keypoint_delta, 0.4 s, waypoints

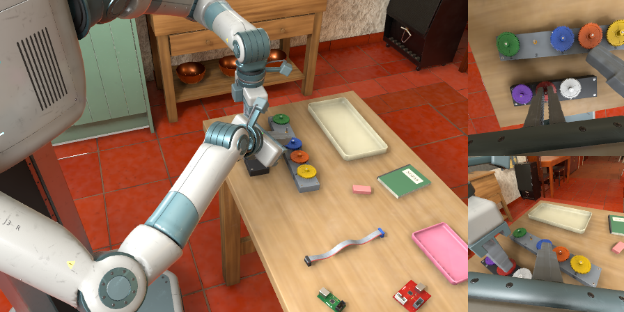R 120 659 805, 54 52 66, 67 22 -71, 0. L 36 701 873, 0 100 1, 25 1 -97, 9. Camera 739, -1 66 75, 100 1 0

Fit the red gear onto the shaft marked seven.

R501500500497500504503502497 L500499500505501478494500523
